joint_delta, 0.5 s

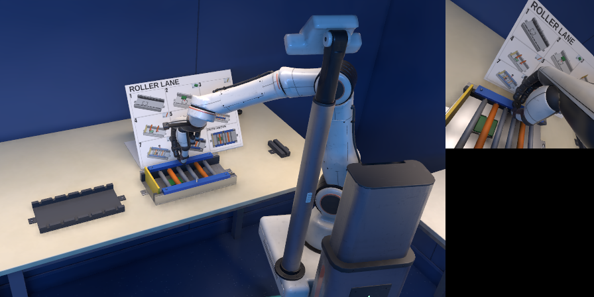R joints -58 5 116 -56 47 65, 422 422 71, 1 0 -100, 98 18 1, 21, tips 21 43 177, 34 85 178, 9 85 178, -14 57 94, -30 55 85. Torso joints 421. Base. Camera -1006 612 1054, 81 -19 -55, -18 -98 7

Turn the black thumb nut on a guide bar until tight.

R487513484478551542481t505543483i497481493m499483492r500500492l501501493 B500500500
